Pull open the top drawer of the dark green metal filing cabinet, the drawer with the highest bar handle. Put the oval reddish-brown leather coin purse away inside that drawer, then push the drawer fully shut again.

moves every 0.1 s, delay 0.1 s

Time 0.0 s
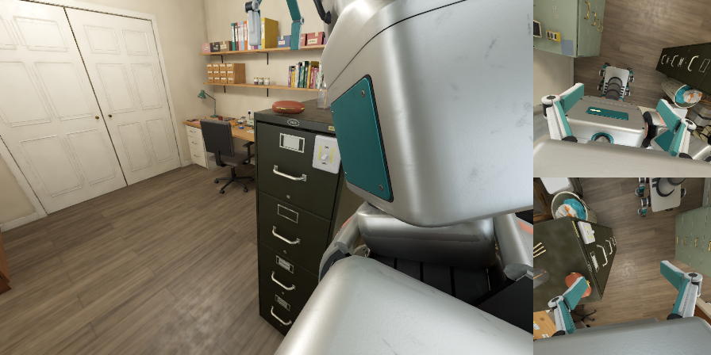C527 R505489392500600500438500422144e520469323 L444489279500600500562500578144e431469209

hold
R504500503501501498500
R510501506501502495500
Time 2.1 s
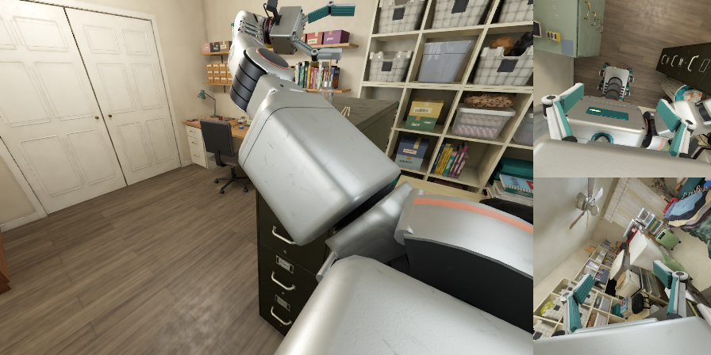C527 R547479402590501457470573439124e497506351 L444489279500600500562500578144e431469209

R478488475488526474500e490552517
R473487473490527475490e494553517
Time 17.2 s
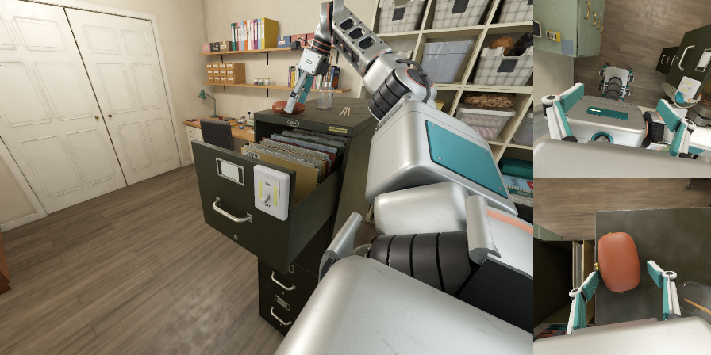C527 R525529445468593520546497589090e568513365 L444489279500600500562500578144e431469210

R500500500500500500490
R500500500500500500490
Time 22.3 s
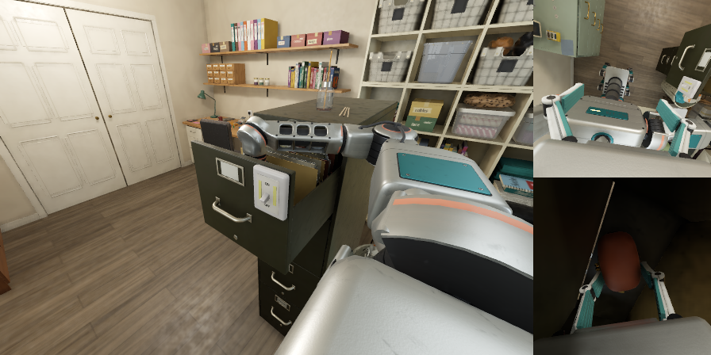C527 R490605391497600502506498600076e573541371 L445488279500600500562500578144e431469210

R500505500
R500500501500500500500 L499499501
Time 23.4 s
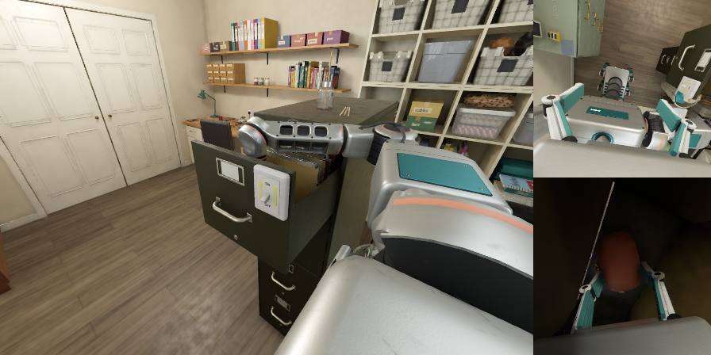C527 R490605391497600502506498600076e574541370 L444488279500600500562500578144e432468209

hold
hold
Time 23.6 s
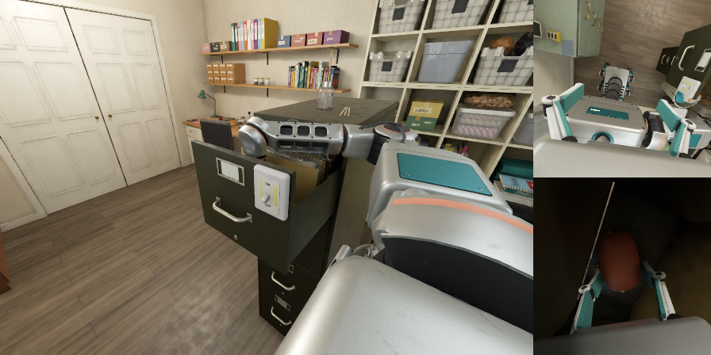C527 R490605391497600502506498600087e574541370 L444488279500600500562500578144e432469209

R500499500
R500497499500500498500
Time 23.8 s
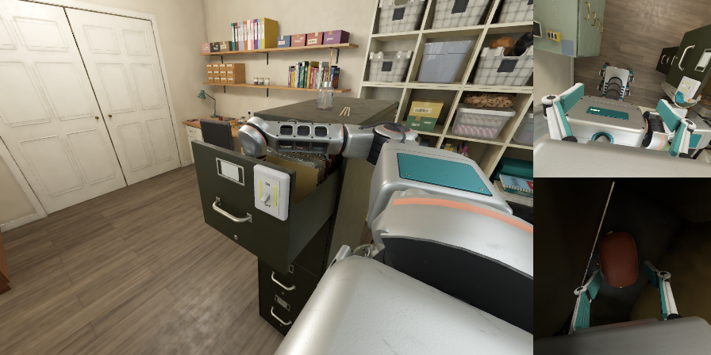C527 R490605391497600502506498600090e574541370 L444488279500600500562500578144e432469209

R500492499500500497500
R500480499
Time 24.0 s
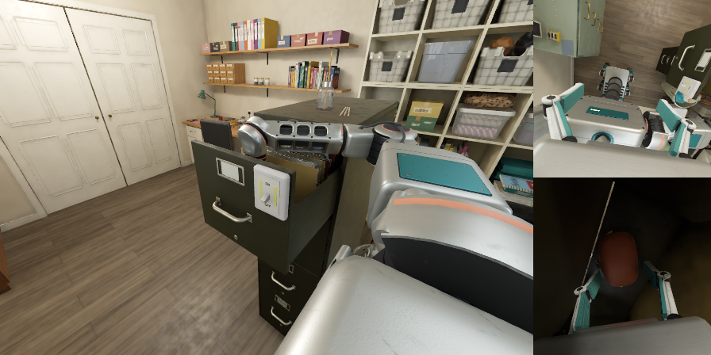C527 R490604391498600502506498600090e574541371 L444488279500600500562500578144e432469209

R500466499
R500450499
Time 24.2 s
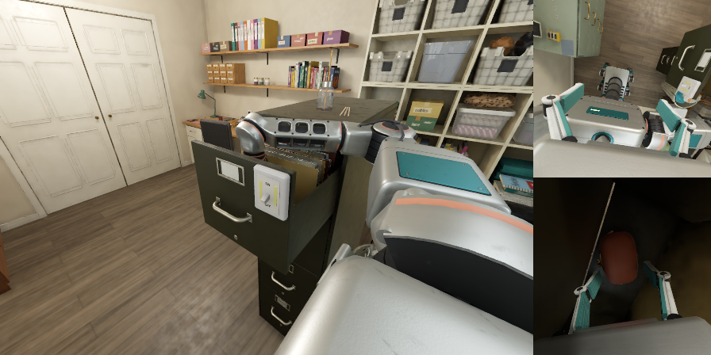C527 R490601390500600502506498600090e573540371 L444488279500600500562500578144e432468209

R500440499500500500470
R500434498 L500500500
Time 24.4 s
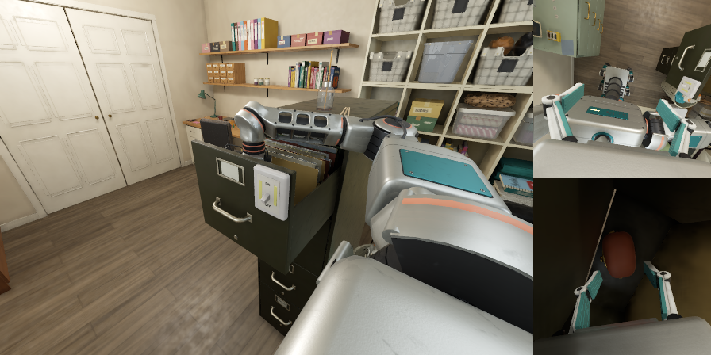C527 R490592390499600502506498600090e572538371 L444488279500600500562500578144e432468209

R500432498500500499460
R500431498500500499460
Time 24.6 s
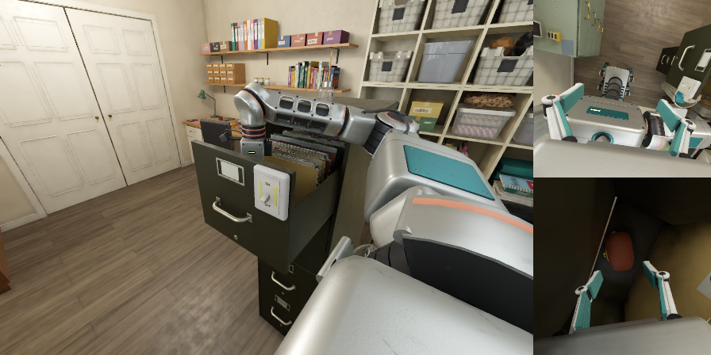C527 R490581390499600502506498600079e571535370 L444488279500600500562500578144e432469209

R500431498500500499460
R500431498500500500460
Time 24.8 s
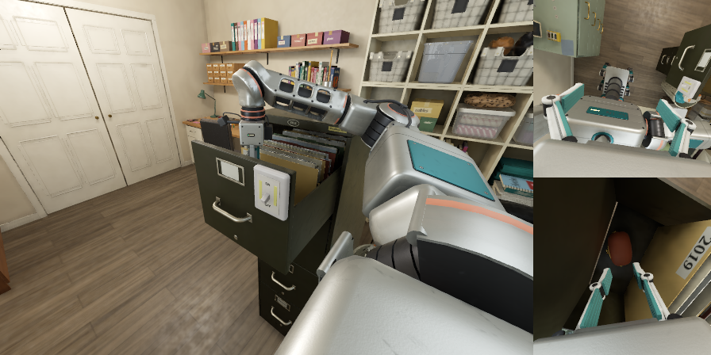C527 R490570390499600502506498600043e570530370 L444488279500600500562500578144e432469209

R499431498501501499466
R499432498503503499500
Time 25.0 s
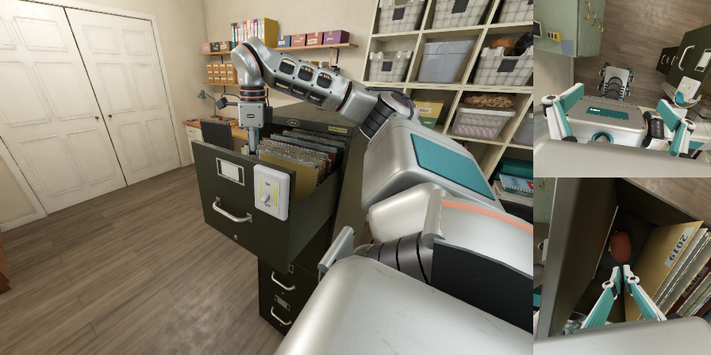C527 R490558389499600502506498600000e568525369 L444488279500600500562500578144e432469210

R497434497505505498500
R489442493507506498500
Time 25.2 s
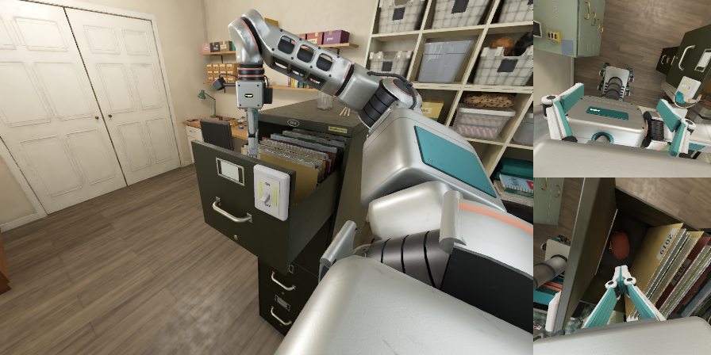C527 R490547389500600504508496600000e565518368 L444488279500600500562500578144e432469209

R479453489507506498500e475456483 L500500500
R467469484507507498500e469463486
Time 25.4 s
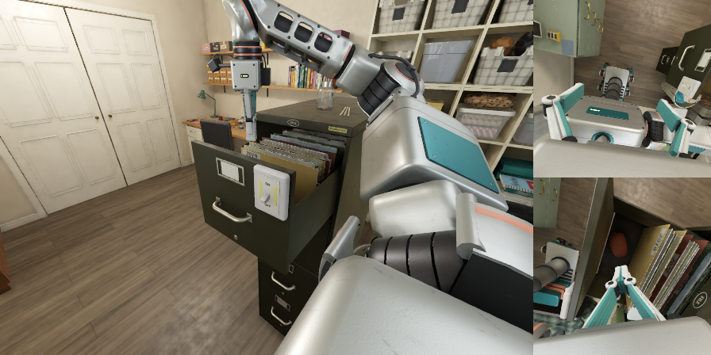C527 R488537388501600508512492599000e562510365 L444488279500600500562500578144e432469210

R458483480507507498500
R453493477507507498500
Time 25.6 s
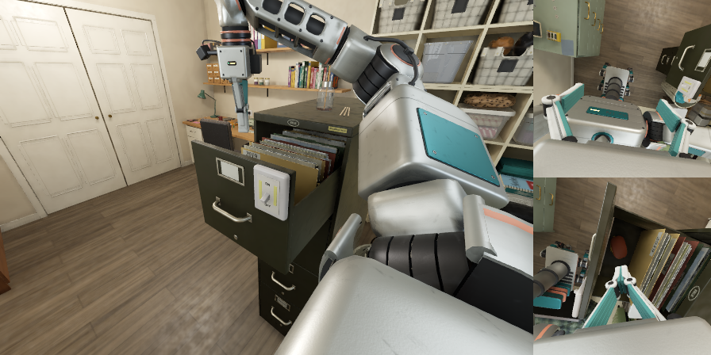C527 R482532385503599512515488598000e557503363 L444488279500600500562500578144e432469210

R451498477507506499500
R451500477507506499500
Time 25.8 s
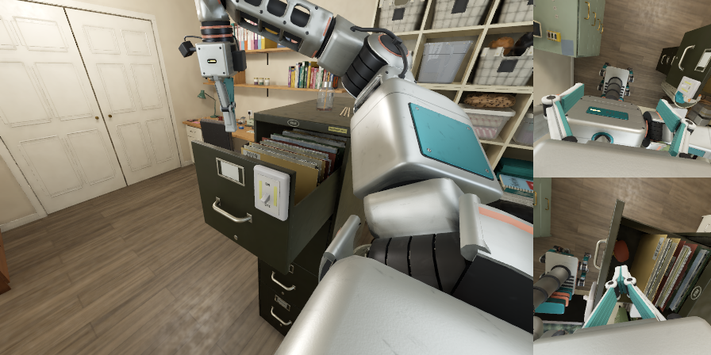C527 R474531381505599516519484597000e550500361 L444488279500600500562500578144e432469210

R451501477507506499500
R451502477507506499500
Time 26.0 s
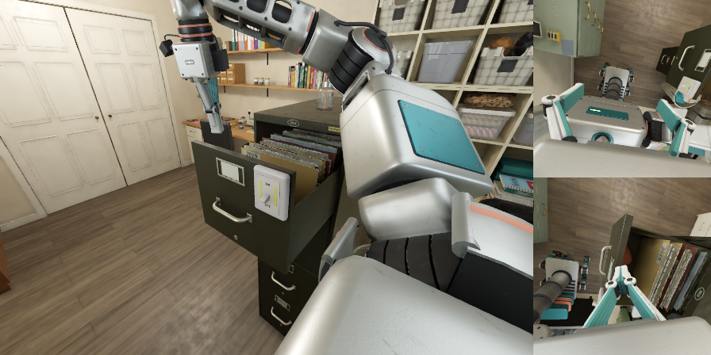C527 R466531378506598519522480595000e543498360 L444488279500600500562500578144e432469210

R453507478506506499500e456492488
R463520485506506499500
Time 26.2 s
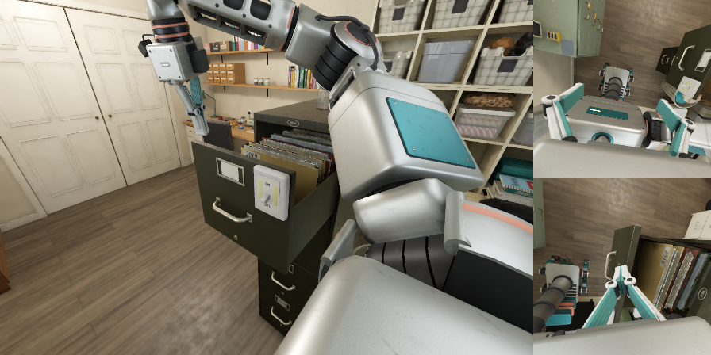C527 R458531374508597523526476594000e534496359 L444488279500600500562500578144e432469210

R475533493506506500500
R492543505505504500500
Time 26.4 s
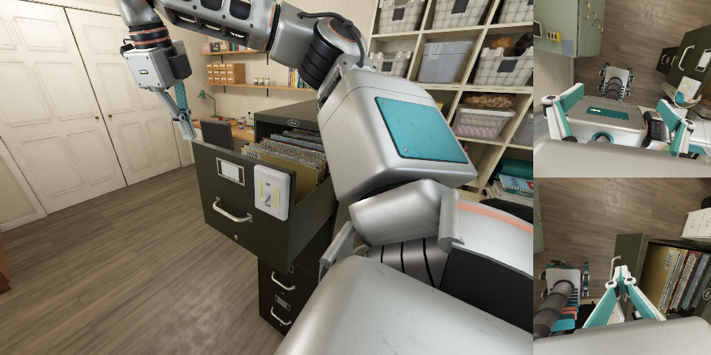C527 R452534371510596526529472592000e528495357 L444488279500600500562500578144e432469210

R505544514
R514535520
